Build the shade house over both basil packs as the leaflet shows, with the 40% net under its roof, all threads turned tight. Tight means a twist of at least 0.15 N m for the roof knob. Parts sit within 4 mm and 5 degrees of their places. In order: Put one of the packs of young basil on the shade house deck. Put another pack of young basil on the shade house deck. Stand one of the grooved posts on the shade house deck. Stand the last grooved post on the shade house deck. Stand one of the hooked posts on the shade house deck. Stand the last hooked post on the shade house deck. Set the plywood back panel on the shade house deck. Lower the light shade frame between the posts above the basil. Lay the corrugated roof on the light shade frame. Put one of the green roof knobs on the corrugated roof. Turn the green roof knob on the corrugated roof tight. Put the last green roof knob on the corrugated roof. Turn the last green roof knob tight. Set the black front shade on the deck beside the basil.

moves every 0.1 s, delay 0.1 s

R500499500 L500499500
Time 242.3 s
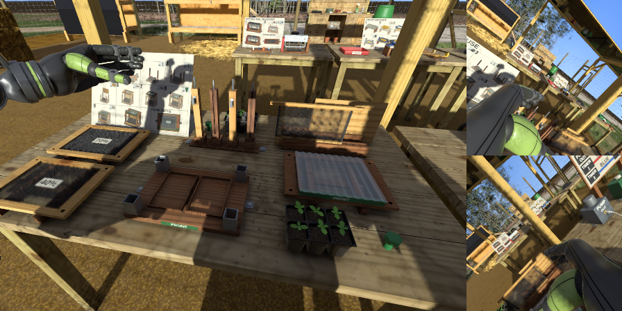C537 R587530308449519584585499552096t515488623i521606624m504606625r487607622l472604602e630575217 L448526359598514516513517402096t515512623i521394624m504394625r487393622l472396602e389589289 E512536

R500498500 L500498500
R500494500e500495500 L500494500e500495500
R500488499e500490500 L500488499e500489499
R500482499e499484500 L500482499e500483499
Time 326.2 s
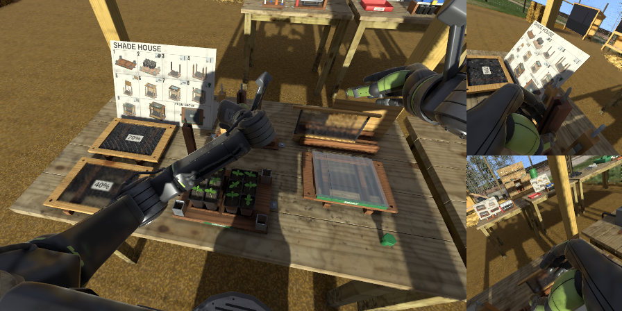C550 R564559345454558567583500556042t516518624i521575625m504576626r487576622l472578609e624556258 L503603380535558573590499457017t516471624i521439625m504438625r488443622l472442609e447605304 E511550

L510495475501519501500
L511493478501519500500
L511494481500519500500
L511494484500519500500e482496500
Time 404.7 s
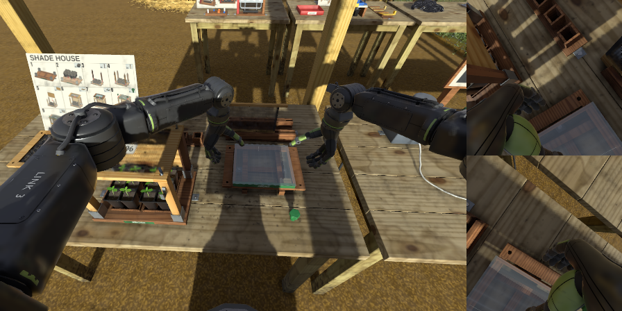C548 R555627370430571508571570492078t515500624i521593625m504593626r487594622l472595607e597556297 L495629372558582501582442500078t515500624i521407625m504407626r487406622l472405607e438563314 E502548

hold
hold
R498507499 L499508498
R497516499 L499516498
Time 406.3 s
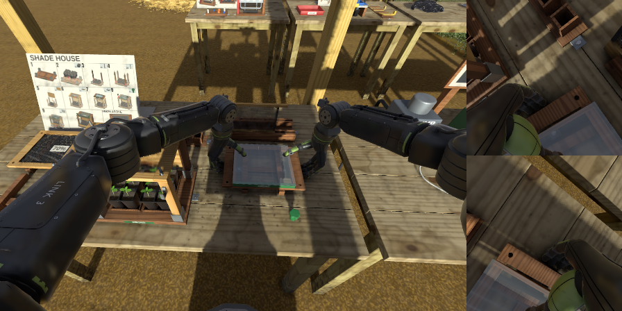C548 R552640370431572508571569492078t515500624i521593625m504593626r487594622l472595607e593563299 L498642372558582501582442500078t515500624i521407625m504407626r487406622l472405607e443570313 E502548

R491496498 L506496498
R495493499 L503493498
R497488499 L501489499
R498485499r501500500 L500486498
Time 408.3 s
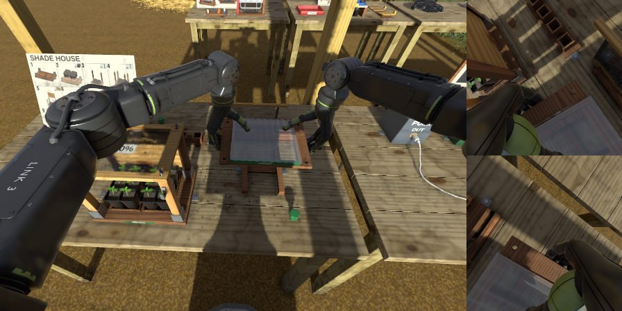C548 R547610372431572508571570492078t515500624i520593626m504593626r488594621l472595607e593549299 L498612373558582501582442500078t515500624i521407626m504407626r487407622l472405607e441555315 E502548

R486462506 L486462506i500500499
R483463507r499499500 L484463506e498480498
R480466506 L481466505501500499500e495480499
R477468505i500500499 L477468505
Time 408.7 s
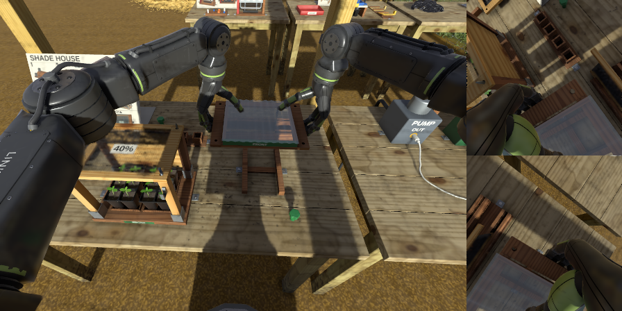C548 R541594375431572509572569493077t515500624i521593626m504593626r487594621l472595607e588541302 L493596376558581501581442500078t515500624i521407625m504407626r487406622l472405607e439547315 E502548

R474470504 L473470503i500500501
R471472502i500501500 L471472501r501500500
R468475500r501499500 L468477499500499500500
R466479497501500500500 L467480496
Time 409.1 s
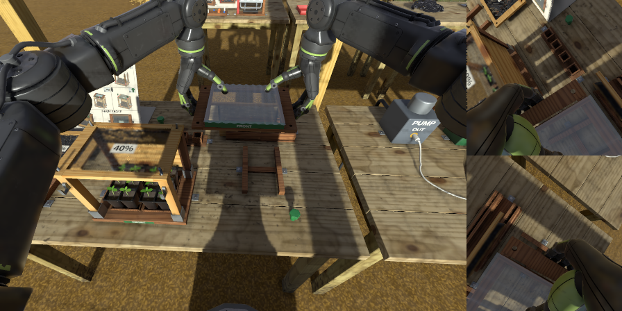C548 R529581377431572508572569493078t515500624i521594625m504593626r487594621l472595607e578536305 L481583378558581502581442500078t515500624i521406625m504407626r488406622l472405607e433540313 E502548

R464482494e475488504 L465483494
R464486491 L464486492
R464489490 L464489489r499500500
R464492488r500499501 L464492487
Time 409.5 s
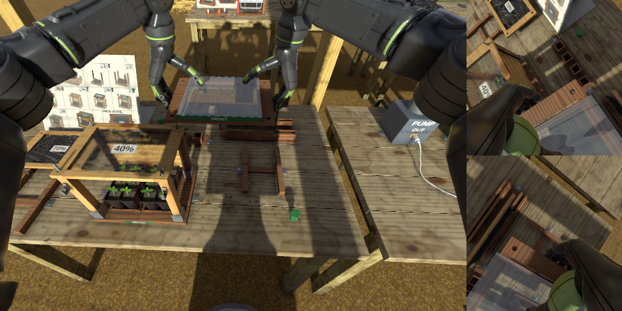C548 R514575375431572509572569493078t515500624i521594625m504593626r488594621l472595607e569531306 L466577376559581502581441500078t515500624i521406626m504407626r488406621l472405607e421538310 E502548

R464493486 L464494486i500501500
R464495484 L465496484
R465497483 L466497483e472500485
R465498482501500500500r500499500 L466499482e472500483
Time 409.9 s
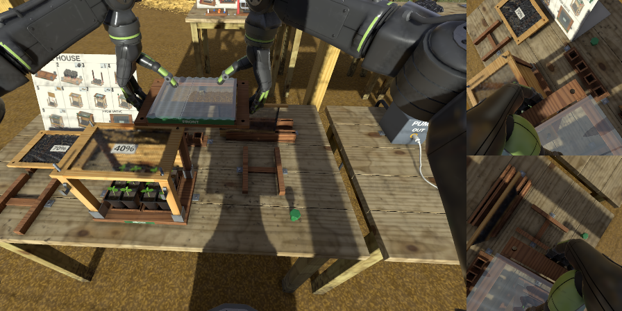C548 R498573369432572509572569493078t515500624i521594625m504593626r488594622l472595607e561530307 L450575370558581502581442500078t515500624i521406625m504407626r487406621l472405607e407538305 E502548

R466500481 L466500482l501500500
R467501481r500499499 L467501481r500501500
R467502480e479498499 L467502480
R468503480e478497499 L468503480500500499500i500502500
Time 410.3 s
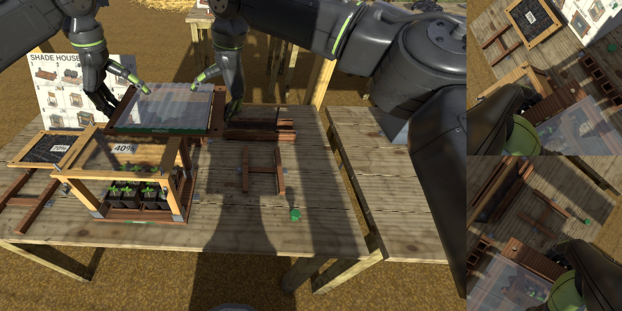C548 R483573362432573509572569494078t515500624i521594625m504593626r488593622l472595607e554529307 L435576363558581503581442500078t515500624i521406625m504407626r487406621l473405607e395539296 E502548

R468503479 L468503479
R469504478 L469504479r500501501
R469505478r500500501 L469505479
R469505478 L469505478i499501500
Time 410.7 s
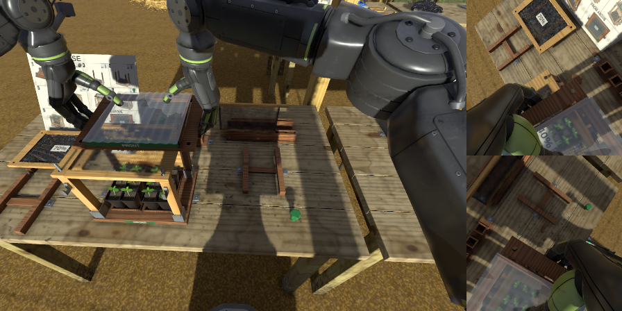C548 R468576353432573509572569494078t515500624i521594625m504593626r488594621l472595607e546528307 L420578354559581503581441499078t515500624i521407625m504407626r487406622l473405607e384542286 E502548

R472505480 L472505479
R476504482r500499500 L476505482
R484503486 L484503487
R493501493501500500500r500499499 L494500493i501500500r500501499
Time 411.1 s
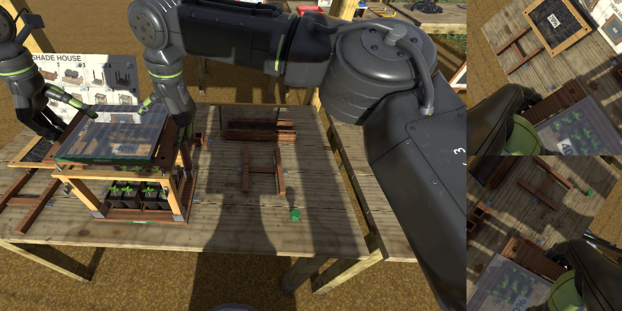C548 R457578345432573509572569493078t515500624i521594625m504593626r488594622l472595607e537529306 L408581347559581503581441500078t515500624i520407625m504407626r487406622l473405607e376545276 E502548

Rl501499500
hold
Lr501500500l499500500
Rl499501500
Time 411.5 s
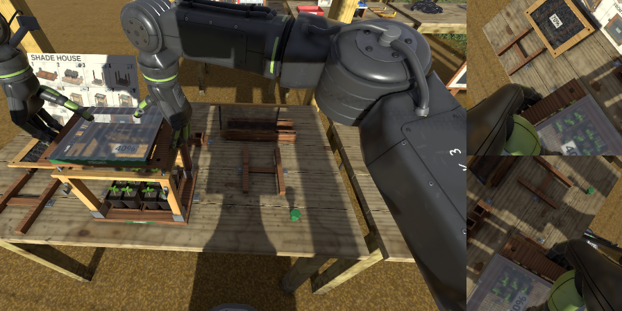C548 R456579345432573510573569494078t515500624i521594625m504593626r488594621l474593608e536529305 L407581346559581503581441500078t515500624i521406625m504407626r487407621l473405607e375546274 E502548

Ll499501500
R501500497l498502499 L502500499
R503503496501501500500 L504503500501501500500i499501501r499500500
R504505497501502500500r500500501 L504504500501502500500l499498499
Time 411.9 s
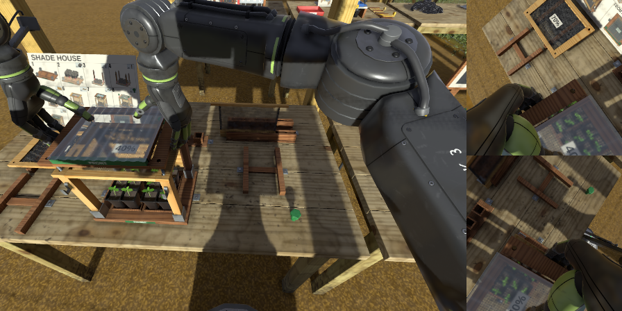C548 R456579344432573510573568494078t515500624i521594625m504593626r488594621l473594607e536529305 L407582346559581503581441499078t515500624i521407625m504407626r488406621l473406608e375546274 E502548

R503504498i499499500 L503504499
R501504498l499502499 L502504499i500501500
R500504498e498508501 L501505499l499497499
R500504498e498510502 L501504498501500500500
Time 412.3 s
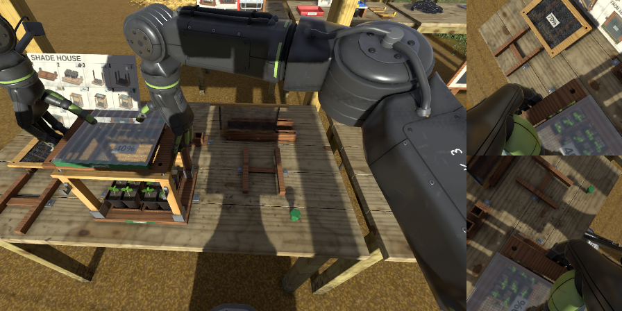C548 R456581344432573511573568494078t515500624i521594625m504593626r488594622l473594607e537530306 L408584346559581502581441497078t515500624i521407626m504407626r487406621l473406607e375546274 E502548

R501504498i500499500l499503499 L502504498
R501503498 L502502499i501501500l499500500
Ll500501500
Rl499500500
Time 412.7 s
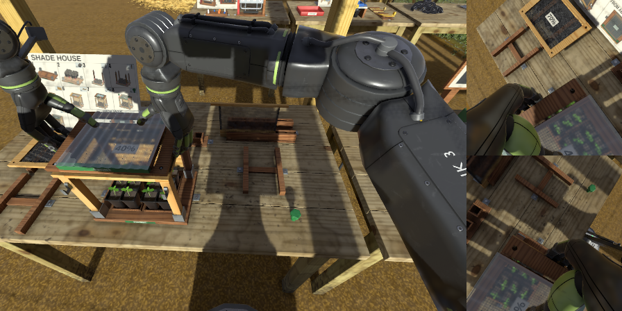C548 R456583344432573511573568493078t515500624i521593625m504593626r488594622l472596606e538532307 L408586346559581503581441497078t515500624i521406626m504407626r487406621l472404607e375547273 E502548

Rl500499501 L501499498
Rr500499499 Ll501502501
Ri501499500 Lr501501501
R502499499 Li499501499
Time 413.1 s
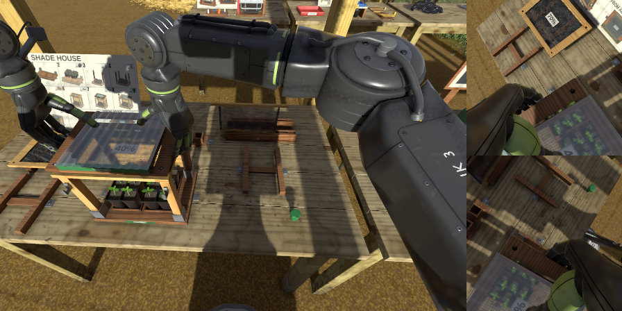C548 R456583344432573511573568493078t515500624i521593625m504593626r488594621l472595607e537533307 L408586346559581503581441497078t515500624i522407626m504407626r487406621l472405607e375547273 E502548

R503499499 L503499499
R503499498i500501500 L504499499
hold
Rr500500501 Li500500501
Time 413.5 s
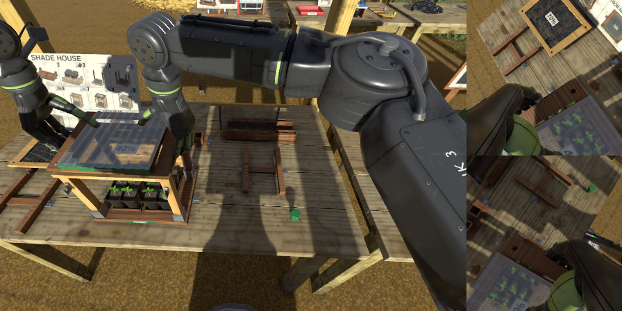C548 R457583344432573511573568494078t515500624i522593625m504593626r488594621l472595607e538533307 L408586346559581503581441497078t515500624i521407625m504407625r488406622l473406607e375547273 E502548

Lr499501499
Rl500501500 Li500500501
R503500500 L499499499
R506503501r500499500 L495500499
R507504500 L494501499l499499500
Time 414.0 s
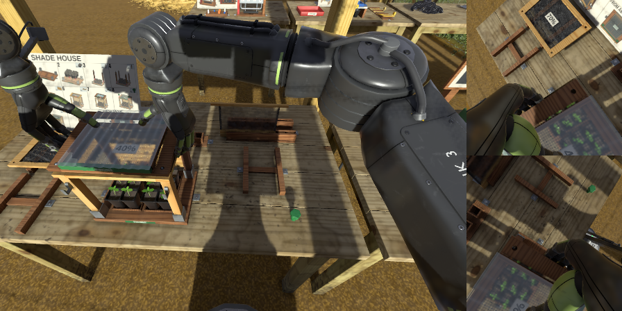C548 R457584344432573511573568494078t515500624i521594625m504593626r488594622l472595607e538533307 L408586346559581503581441497077t515500624i521408626m504407625r487407621l473406607e375547273 E502548

R506502499 L496501498r500499500
R504501499 L498501498i501497499l500499500
R503502499m500504500 L498502499i501496499m500498500
Li500495499m500497500
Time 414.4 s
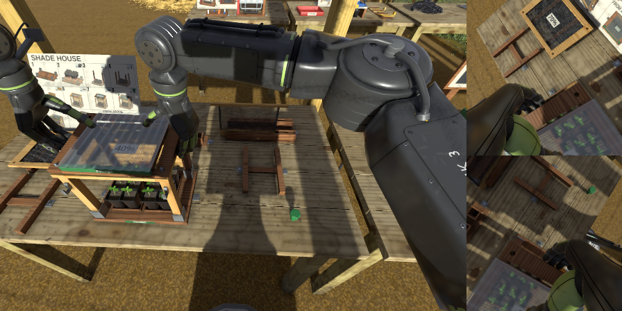C548 R459585345432573511573569493076t515500624i521594625m504590625r488594622l472595607e540533308 L406586346559581503581441497075t515500624i521410626m504409625r487406621l472405607e374548273 E502548

R502502499m499506500 L499503499
R502502499m499508500 L499503499i500493499m499495499
R503502499 L499503499m500495500
R503500499m500502500 L498503499i500491499m500494500
